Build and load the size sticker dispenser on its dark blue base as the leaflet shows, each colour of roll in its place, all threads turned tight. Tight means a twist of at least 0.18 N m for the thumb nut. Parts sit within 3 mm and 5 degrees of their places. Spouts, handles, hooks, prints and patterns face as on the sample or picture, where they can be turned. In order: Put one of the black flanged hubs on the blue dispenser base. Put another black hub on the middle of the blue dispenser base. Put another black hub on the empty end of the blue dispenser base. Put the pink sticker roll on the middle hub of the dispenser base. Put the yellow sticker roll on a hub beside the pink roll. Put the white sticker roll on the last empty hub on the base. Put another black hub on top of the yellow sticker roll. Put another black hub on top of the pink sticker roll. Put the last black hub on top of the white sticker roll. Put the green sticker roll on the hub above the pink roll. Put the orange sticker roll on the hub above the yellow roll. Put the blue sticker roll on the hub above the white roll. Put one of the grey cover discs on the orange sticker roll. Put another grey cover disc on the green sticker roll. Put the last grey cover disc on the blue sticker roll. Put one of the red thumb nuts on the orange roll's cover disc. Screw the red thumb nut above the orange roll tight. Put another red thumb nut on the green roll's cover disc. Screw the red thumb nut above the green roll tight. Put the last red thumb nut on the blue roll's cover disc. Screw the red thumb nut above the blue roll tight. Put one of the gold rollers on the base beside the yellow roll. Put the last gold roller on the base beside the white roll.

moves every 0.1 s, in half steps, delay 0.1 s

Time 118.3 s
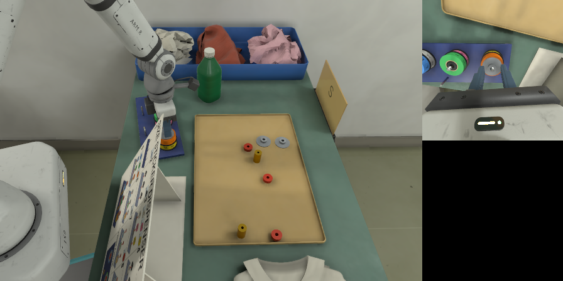C548 R468660405500600500532500405033e435523367

R579476504500494500500
R598498506500492500500
R605510506500492500503
R608518505500492500500
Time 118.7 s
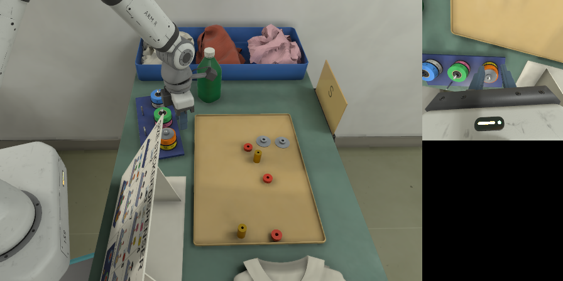C548 R481654406500600501536501407033e439524365

R608520505501490498505
R607520507501490498500
R607520507499490497500
R609520508498492499500
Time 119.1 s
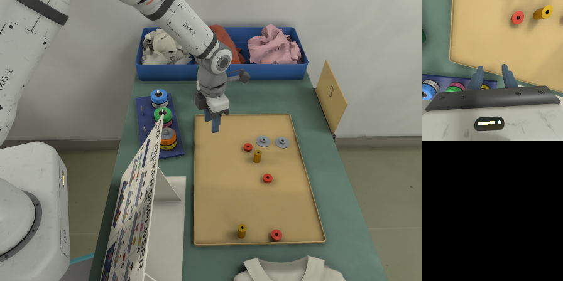C548 R503658407500600501542501409038e452534366

R608522505500492500500
R607524507501492498500
R604526505501490498500
R592532505501492498500
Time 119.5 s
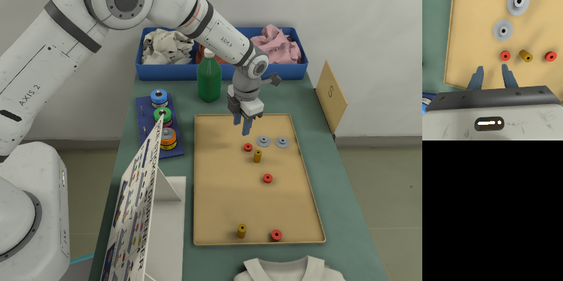C548 R525662408500600500547500412038e464548367

R576536505500494500500
R547534502
R521528503
R506516501
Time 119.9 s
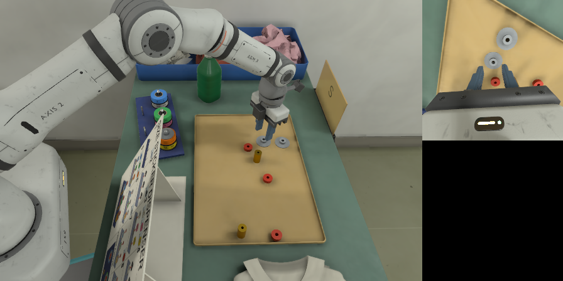C548 R541669409500600500551500414038e473563368

R500506500501500498500
R500498500
hold
hold
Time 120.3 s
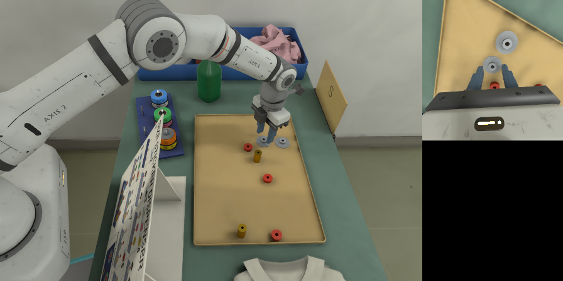C548 R542671409500600501551500414038e473565368

hold
R500510500
R500520500500500500489
R498528499
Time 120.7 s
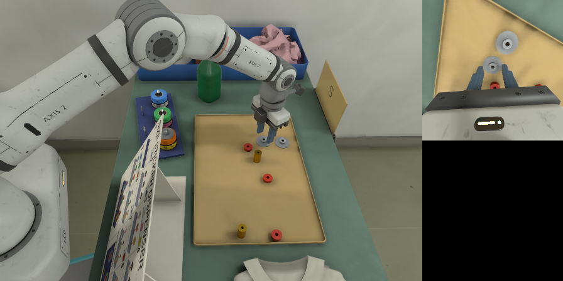C548 R542672409500600501551500414038e473565368

R498526499
R498518499
hold
R500502500500500500487
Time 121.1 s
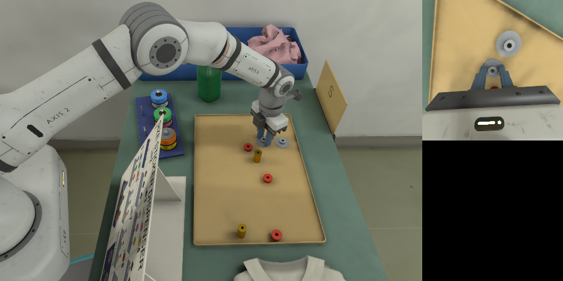C548 R541677409500600501551500414027e474568369

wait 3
R500502500500500500496
hold
hold
R499490502
R496476502
